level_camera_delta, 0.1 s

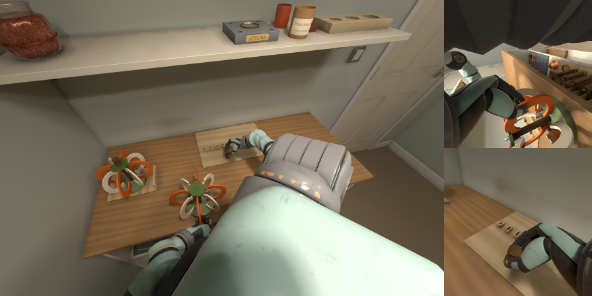R 33 678 559, -45 87 -21, -43 0 90, 19, tips 13 22 104, 18 53 106, 4 54 105. L -76 634 198, -15 68 72, -98 -2 -18, 1, tips 13 -30 105, 17 -44 105, 4 -44 106. Base. Head -57 49. Camera 750, 0 76 65, 100 0 0

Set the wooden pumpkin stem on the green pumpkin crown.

R499495500500500500485t501510497i499492498m500498499 L500500500500500500499t502486495i499508497m500506497 B500500500
